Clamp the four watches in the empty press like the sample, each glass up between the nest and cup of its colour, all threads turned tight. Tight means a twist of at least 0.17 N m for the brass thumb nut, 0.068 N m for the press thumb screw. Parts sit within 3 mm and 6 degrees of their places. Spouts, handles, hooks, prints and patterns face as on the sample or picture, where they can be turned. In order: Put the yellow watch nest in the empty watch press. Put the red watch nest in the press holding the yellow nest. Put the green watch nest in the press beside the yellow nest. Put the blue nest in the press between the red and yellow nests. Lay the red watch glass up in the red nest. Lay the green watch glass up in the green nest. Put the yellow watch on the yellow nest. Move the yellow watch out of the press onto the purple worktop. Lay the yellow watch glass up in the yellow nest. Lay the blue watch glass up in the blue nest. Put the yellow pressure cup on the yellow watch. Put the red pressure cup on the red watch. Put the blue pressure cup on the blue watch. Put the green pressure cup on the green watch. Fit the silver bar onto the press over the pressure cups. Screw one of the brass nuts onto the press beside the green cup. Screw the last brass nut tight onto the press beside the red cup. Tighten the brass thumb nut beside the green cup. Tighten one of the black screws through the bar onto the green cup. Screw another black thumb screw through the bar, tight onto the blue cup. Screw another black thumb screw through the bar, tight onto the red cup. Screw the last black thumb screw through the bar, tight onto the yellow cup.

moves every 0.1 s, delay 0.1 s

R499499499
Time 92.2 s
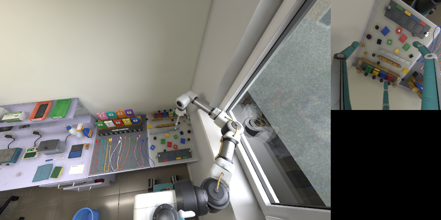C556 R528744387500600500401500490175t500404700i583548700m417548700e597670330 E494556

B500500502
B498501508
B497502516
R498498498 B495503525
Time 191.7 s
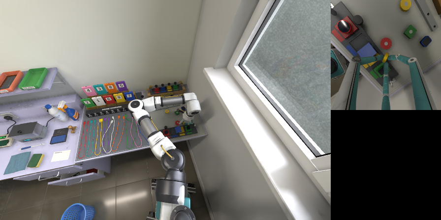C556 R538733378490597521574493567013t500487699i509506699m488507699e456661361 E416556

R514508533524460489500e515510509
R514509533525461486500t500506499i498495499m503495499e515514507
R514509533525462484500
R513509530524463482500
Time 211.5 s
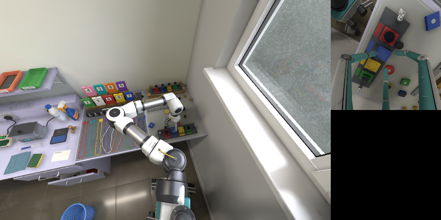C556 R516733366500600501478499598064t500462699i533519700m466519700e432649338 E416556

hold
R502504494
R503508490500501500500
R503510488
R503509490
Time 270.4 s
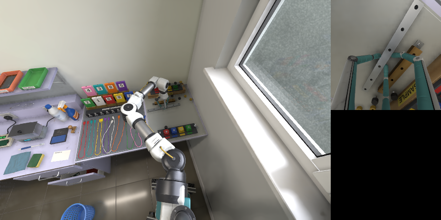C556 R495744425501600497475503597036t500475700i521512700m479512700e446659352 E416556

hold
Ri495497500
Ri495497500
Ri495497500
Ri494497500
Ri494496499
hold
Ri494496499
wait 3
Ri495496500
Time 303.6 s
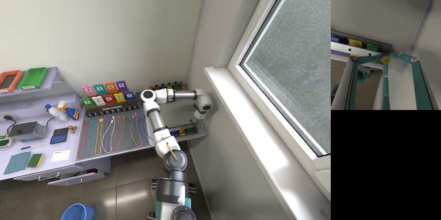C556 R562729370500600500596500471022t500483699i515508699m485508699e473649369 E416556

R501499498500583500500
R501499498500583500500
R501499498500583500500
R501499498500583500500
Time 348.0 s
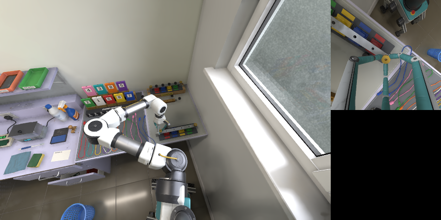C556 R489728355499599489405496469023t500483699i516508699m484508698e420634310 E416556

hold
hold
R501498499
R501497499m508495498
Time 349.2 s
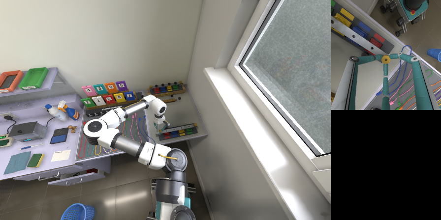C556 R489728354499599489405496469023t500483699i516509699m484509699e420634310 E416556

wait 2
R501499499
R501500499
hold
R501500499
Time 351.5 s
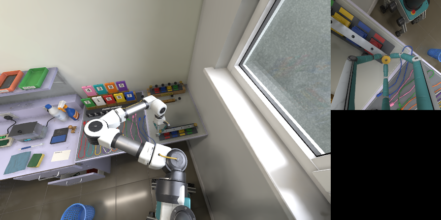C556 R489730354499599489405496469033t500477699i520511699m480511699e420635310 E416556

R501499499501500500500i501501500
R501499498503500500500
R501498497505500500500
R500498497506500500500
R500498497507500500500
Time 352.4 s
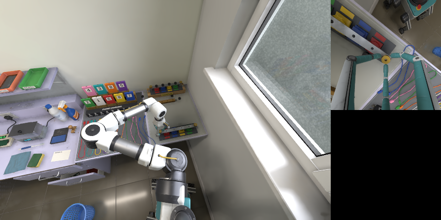C556 R489730354500600498405499469035t500476699i521512699m479512699e418635304 E416556

hold
hold
hold
Rt500504500i496498500m503498500
hold
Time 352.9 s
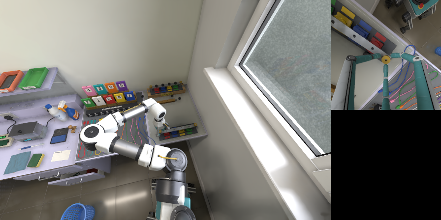C556 R489730354500600500405500469035t500475699i521512699m480512699e418635304 E416556

Rt500504500
Rt500504500i496498500m503498500
Rt500504500
Rt500504500i496498500m499501500
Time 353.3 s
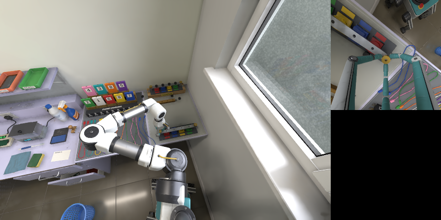C556 R489730354500600500405500469026t500481699i516509699m482510699e418635304 E416556

Rt500500501i501500500m499501500
Rt500503499i495497498m506497498
Rt500507497i490494496m511494497
Rt500504498i493496498m507496498
Rt500504499i492495498
Rt500505499i491495498m508495498
Rt500506498i490494496m509495497
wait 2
R501499499i491494497
R501500499
hold
R501500499500502500500
R501500499500512500500
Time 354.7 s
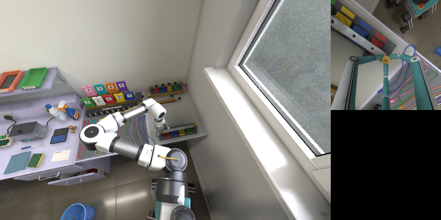C556 R489730354500600500405500469023t500483699i515509699m484510699e418636304 E416556

R501500499500525501500
R501500499500544501500t500507498i489493496m510493497
R501500499500561501500t500508498i488493496m511492497
R501500499500572500500t500509497i486492495m512491496e499505500
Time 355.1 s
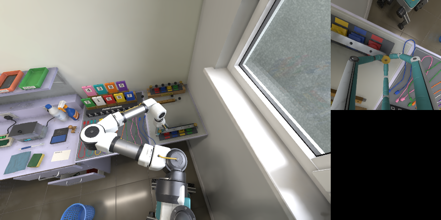C556 R489730355500600500400500506022t500483698i516508699m484510699e418636304 E416556

R501500499500577500500
R501500499500578500500
R501500499500579500500
R501500499500579500500
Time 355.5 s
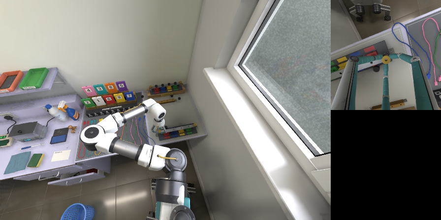C556 R488730355500600500436500577022t500483698i516508699m484509699e417638304 E416556

R501500499500580500500
R501500499500580501500
R501500499500580501500
R501500499500580501500
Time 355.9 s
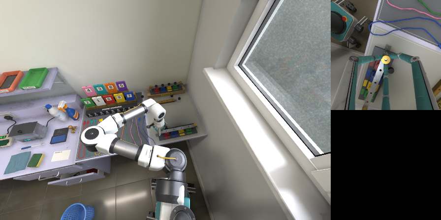C556 R488731355500600500516500599022t500483698i516508699m484509699e417640304 E416556

R501500499500580500500
R501500498500580500500
R501500498500579500500
R501500498500579500500t500509498i485494495m511491496e500502501
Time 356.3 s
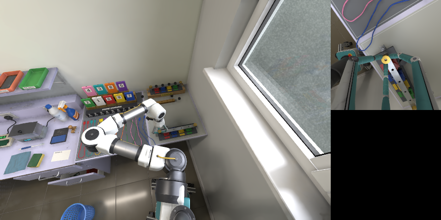C556 R488731355500600500585500553022t500483698i516508699m484509699e417642303 E416556

R501500499500579501500
R501500499500580501500
R501500499500580500500
R501500498500580500500
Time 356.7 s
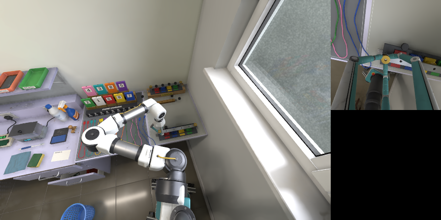C556 R488730355500600500596500472022t500482699i515508699m484508699e417642304 E416556

R501500498500580500500i487493496m512493496
R501500498500580500500
R501500499500580501500
R501500499500579501500
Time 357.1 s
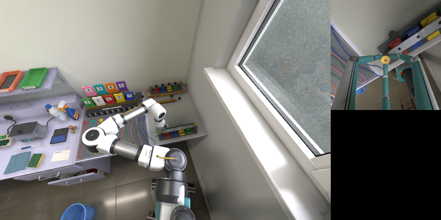C556 R489730355500600500542500409022t500482699i515508699m484508699e417643303 E416556

R501500499500578500500
R501500499500568500500e500501500
R501500499500555500500
R501500499500535500500
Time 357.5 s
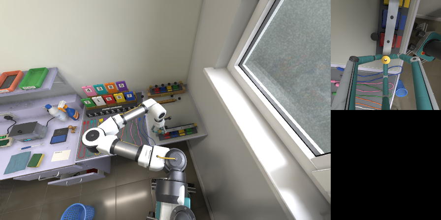C556 R488730355500600500469500405022t500483699i515508699m484508699e417644303 E416556

R501500499500519500500
hold
Ri488492495m512492495
hold
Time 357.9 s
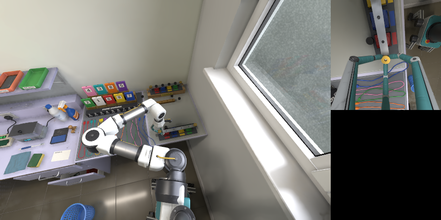C556 R488731355500600500454500411022t500483699i515508699m484508699e416644303 E416556

hold
R501499499500499500500t500507498i491494497m509494497
R501499499500497500500t500502499i497498499m503498499
R501499499500488500500t500499500i501500500m499500500
R501498499500476500500t500499500i501501500m499501500
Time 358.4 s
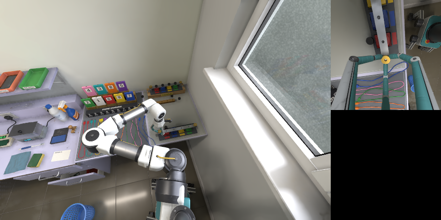C556 R488731355500600500457500410024t500482699i516508699m483509699e416644303 E416556

R501498499500457500500t500498500i502501500m499501500
R501498499500441500500t500498500m498501500
R501499499500429500500t500497500i503501500m497502500
R501499499500424500500t500497500i503502500m498501500
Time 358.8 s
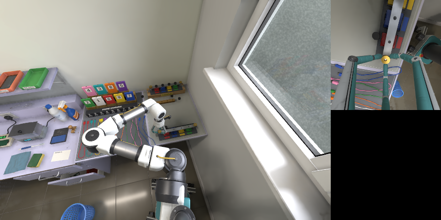C556 R488730354500600500509500400029t500479699i518510699m480510699e416643303 E416556

R501499499500422500500i503502500m499501500
R501499499500421500500t500498500m500501500e501496502
R501499499500421500500
R501499499500421500500
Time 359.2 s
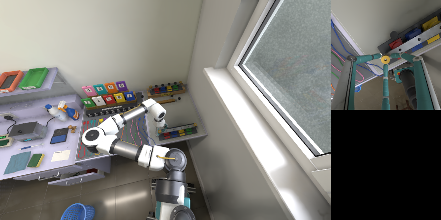C556 R488730354500600500580500440035t500476699i521512699m480511699e417642303 E416556

R501499499500421500500m499501501
R501499499500421500500
R501499499500421500500
R501498499500421500500t500500501
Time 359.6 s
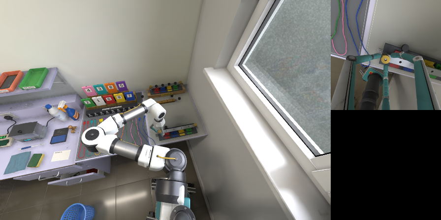C556 R488730354500600500598500521036t500476699i521512699m478512700e417642303 E416556

R501498499500421500500e501495502
R501499499500421500500i500501500
R501499499500421500500
R501499498500421500500
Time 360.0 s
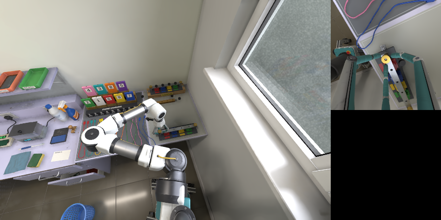C556 R489730355500600500549500587036t500476700i521512699m478512700e417640304 E416556

R500499498500421500500
R501499498500421500500
R501499499500421500500e501494502
R501499499500421500500
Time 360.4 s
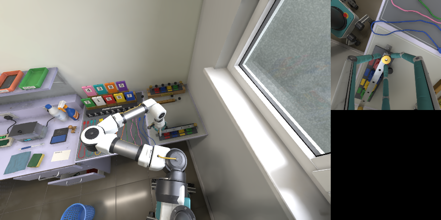C556 R489730354500600500467500594036t500476700i521512699m478512700e418638304 E416556

R501498500500421500500
R501498499500421500500
R500498499500421500500
R501499499500423500500t500504500i498499501m503498500
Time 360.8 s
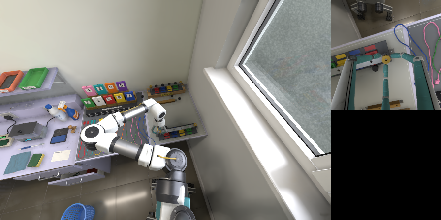C556 R489730354500600500407500537036t500476700i521512699m478512700e418636304 E416556

R501499499501433500500t500506500i497498501m505497500
R501499499501447500500t500506500i496497500m505497500
R501499499501466500500t500506500i495497500m505497500
R501499499500485499500t500506500i495497500m505497500
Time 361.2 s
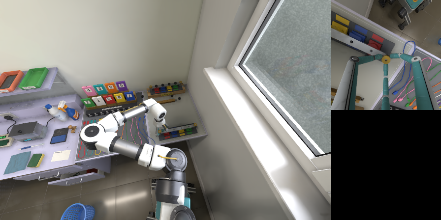C556 R489730354500600500403500475025t500482700i517510700m483509700e418635304 E416556

R500499499500506500500t500501500i495497500m501500500
R500499499500524500500t500505498i496497498m506498498
R500499499500544500500t500509497i491494496m511495496e500503501
R501499499500560500500t500511496i490495495m512494495
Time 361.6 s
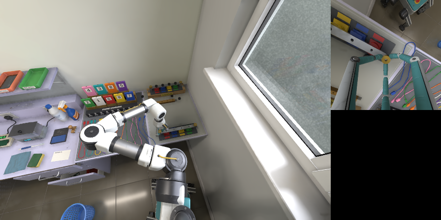C556 R489730354500600500400500491023t500483700i516508700m484509700e418636304 E416556

R501499499500571500500i489496496m511493496
R501499498500576501500m510493497
R500499499500578501500
R500498499500579501500i487494496m511493496
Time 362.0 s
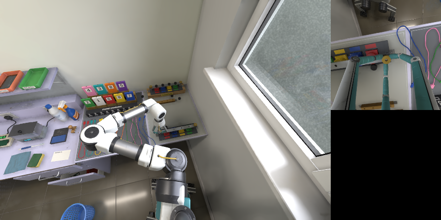C556 R489730354500600500423500564022t500484699i516509699m484509700e418637304 E416556

R500498499500579500500t500511497i486493495m513492495
R501499500500579500500t500512496i485492494m515491494e499505501
R501499500500579500500i485492495
R501499500500579501500m514492495
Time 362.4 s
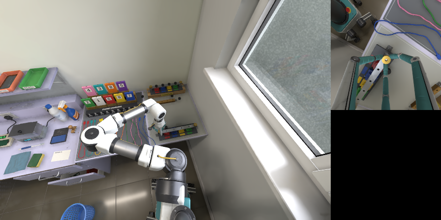C556 R489730354500600500497500600021t500484699i516509699m485508699e417639304 E416556

R501498499501579501500
R501498499501579500500
R501499499500579500500
R502499500500579500500
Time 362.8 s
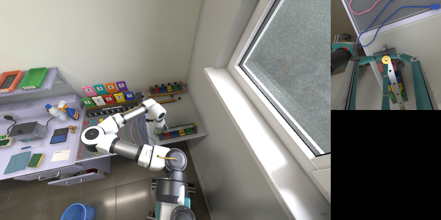C556 R488730354500600500573500568021t500484699i516508699m485508699e417641303 E416556

R502499500500579501500e500503503
R502499499500579500500
R502498499500579500500
R502499499500579500500
